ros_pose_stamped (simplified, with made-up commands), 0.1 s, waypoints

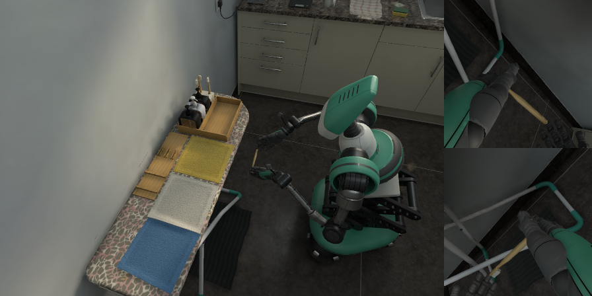R 563 -63 626, 19 96 -19, 71 -27 -65, 30, tips 56 104 74, 27 144 97, 4 154 101, -18 145 97, -40 123 85. L 557 38 627, 20 -96 -18, -71 -27 65, 28, tips 55 -104 75, 27 -140 101, 4 -153 102, -18 -145 97, -40 -123 85. Base. Camera 438 1015 1903, 23 -61 -76, -95 -30 -5
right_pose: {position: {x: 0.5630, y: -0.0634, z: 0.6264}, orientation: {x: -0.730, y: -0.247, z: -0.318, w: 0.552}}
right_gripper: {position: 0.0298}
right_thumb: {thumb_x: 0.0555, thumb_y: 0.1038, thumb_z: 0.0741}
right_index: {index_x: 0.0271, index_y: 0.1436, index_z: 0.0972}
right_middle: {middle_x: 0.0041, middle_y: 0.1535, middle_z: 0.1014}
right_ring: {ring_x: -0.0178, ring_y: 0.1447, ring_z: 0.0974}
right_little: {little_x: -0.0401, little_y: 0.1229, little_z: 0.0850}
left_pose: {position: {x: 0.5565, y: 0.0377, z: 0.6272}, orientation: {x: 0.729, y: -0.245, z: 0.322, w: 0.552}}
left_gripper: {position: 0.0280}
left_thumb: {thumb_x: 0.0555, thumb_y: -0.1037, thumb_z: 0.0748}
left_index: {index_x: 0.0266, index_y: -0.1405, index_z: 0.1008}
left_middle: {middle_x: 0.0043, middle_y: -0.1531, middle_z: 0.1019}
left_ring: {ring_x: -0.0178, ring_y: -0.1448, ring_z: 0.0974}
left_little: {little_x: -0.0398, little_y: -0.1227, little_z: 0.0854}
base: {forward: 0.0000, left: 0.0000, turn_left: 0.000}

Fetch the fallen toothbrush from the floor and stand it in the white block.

right_pose: {position: {x: 0.5653, y: -0.0600, z: 0.6328}, orientation: {x: -0.720, y: -0.253, z: -0.319, w: 0.562}}
right_gripper: {position: 0.0154}
right_thumb: {thumb_x: 0.0554, thumb_y: 0.1037, thumb_z: 0.0742}
right_index: {index_x: 0.0268, index_y: 0.1433, index_z: 0.0977}
right_middle: {middle_x: 0.0050, middle_y: 0.1435, middle_z: 0.1114}
right_little: {little_x: -0.0400, little_y: 0.1226, little_z: 0.0853}
left_pose: {position: {x: 0.5587, y: 0.0350, z: 0.6347}, orientation: {x: 0.721, y: -0.248, z: 0.324, w: 0.560}}
left_gripper: {position: 0.0137}
left_thumb: {thumb_x: 0.0552, thumb_y: -0.1033, thumb_z: 0.0753}
left_index: {index_x: 0.0270, index_y: -0.1436, index_z: 0.0966}
left_middle: {middle_x: 0.0045, middle_y: -0.1434, middle_z: 0.1115}
left_ring: {ring_x: -0.0179, ring_y: -0.1446, ring_z: 0.0978}
left_little: {little_x: -0.0399, little_y: -0.1227, little_z: 0.0853}
base: {forward: 0.0004, left: 0.0005, turn_left: 0.000}
